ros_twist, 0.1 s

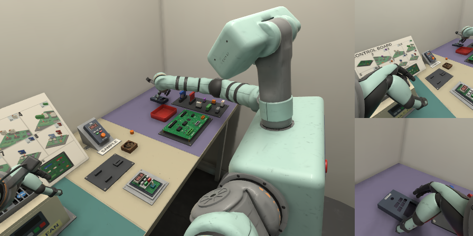R 746 -422 40, 47 -3 -88, -7 -100 0, 76, tips 13 -5 104, 18 83 105, 3 84 105. L 481 332 218, -9 -52 -85, -99 17 0, 32, tips 13 -9 104, 13 -70 105, 5 -37 62. Base. Camera 94 417 564, 46 -71 -54, -85 -53 -2

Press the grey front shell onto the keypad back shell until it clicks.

right_twist: {linear: {x: 0.016, y: -0.017, z: -0.020}, angular: {x: 0.00, y: 0.00, z: 0.00}}
right_gripper: {position: 0.076}
right_thumb: {thumb_x: 0.000, thumb_y: 0.000, thumb_z: 0.000}
right_index: {index_x: 0.000, index_y: 0.000, index_z: 0.000}
right_middle: {middle_x: 0.000, middle_y: 0.000, middle_z: 0.000}
left_twist: {linear: {x: 0.000, y: 0.000, z: 0.000}, angular: {x: 0.00, y: 0.00, z: 0.00}}
left_gripper: {position: 0.032}
left_thumb: {thumb_x: 0.000, thumb_y: 0.000, thumb_z: 0.000}
left_index: {index_x: 0.000, index_y: 0.000, index_z: 0.000}
left_middle: {middle_x: 0.000, middle_y: 0.000, middle_z: 0.000}
cmd_vel: {linear: {x: 0.000, y: 0.000}, angular: {z: 0.00}}
